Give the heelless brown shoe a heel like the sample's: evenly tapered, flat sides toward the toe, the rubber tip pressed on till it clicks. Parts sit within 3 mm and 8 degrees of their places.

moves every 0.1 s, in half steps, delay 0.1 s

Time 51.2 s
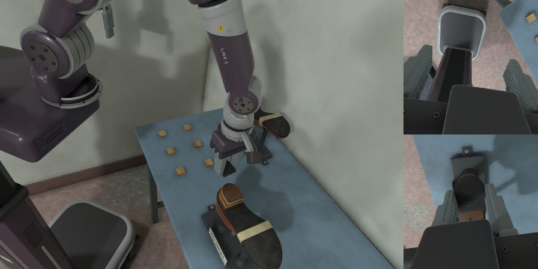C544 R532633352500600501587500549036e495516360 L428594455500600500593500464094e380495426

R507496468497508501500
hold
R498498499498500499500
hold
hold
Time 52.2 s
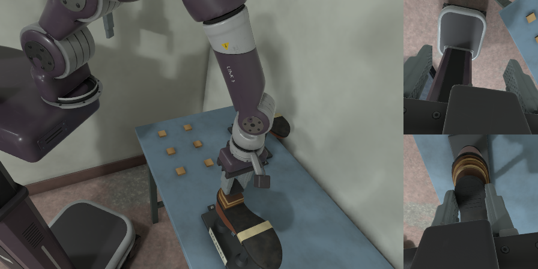C544 R536635341500600500591500542037e497520353 L428594455500600500593500464094e380495426

R498514499
R497512501
R497512501
R498512499
R498516499
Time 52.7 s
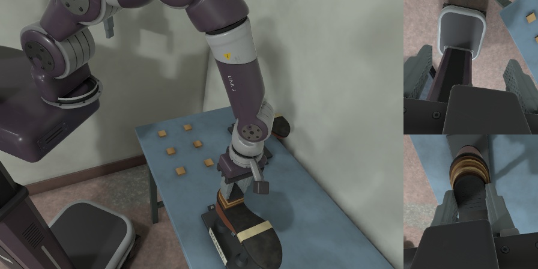C544 R536639341500600500591500542038e499523353 L428594455500600500593500464094e380495426

R498520499
R500520500
R500522500
R500520500
R500512500
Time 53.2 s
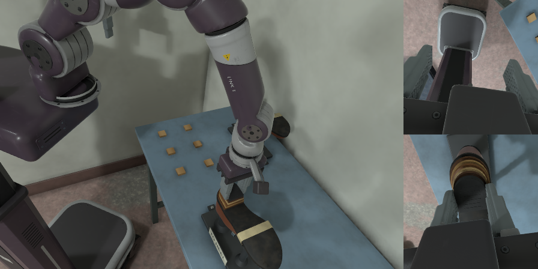C544 R536639341500600500591500543038e499524353 L427594455500600500593500464094e380495426

R500504500
R498496499
R498490499
hold
hold
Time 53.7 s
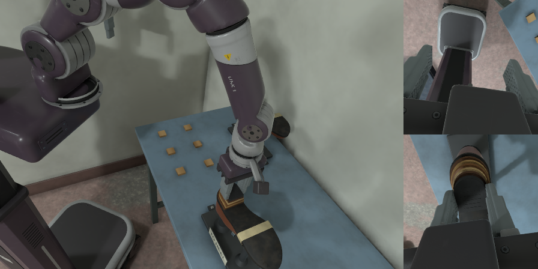C544 R536639341500600500591501543038e498523353 L428594455500600500593500464094e380495426

R500490500501500498517
hold
hold
R494498501
R497496501500500500525
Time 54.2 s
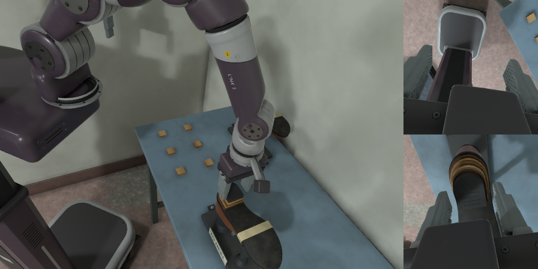C544 R536638341500600500591500543055e498522353 L427594455500600500593500464094e380495426

R497474501
R497446498
R485412487
R474394475
R471408471
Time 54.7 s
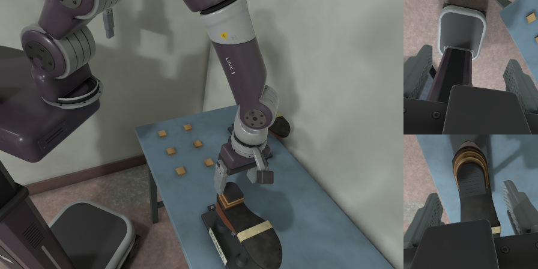C544 R535627340501600500591500543080e493515354 L428594455500600500593500464094e380495426

R475438473
R487468484
hold
hold
hold
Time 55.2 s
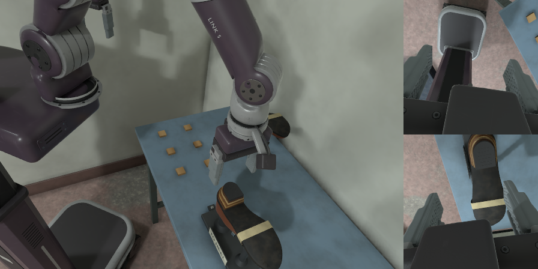C544 R531613334501600500591500542080e484506353 L428594455500600501593500464094e380495426

hold
R496498499
R496498499
R496498499
hold
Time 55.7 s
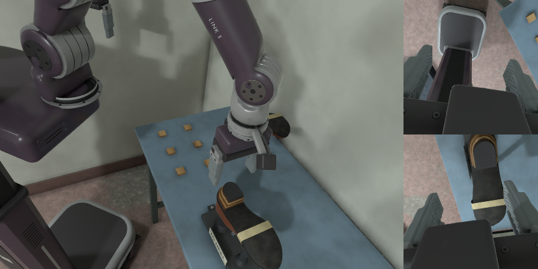C544 R531613334500600500591500542080e484506353 L428594455500600500593500464094e380495426

hold
hold
hold
hold
hold
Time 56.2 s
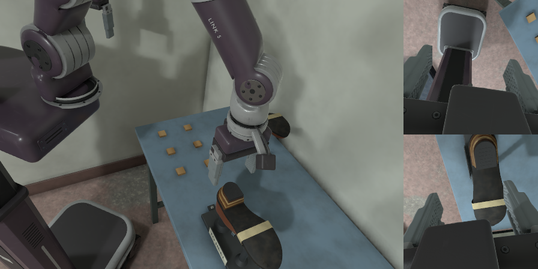C544 R530613334500600500591500542080e484506353 L428594455500600500593500464094e380495426

hold
hold
hold
hold
hold
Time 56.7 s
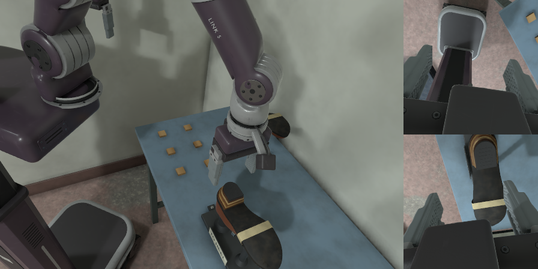C544 R530613334500600500591500542080e484506353 L428594455500600500593500464094e380495426

done
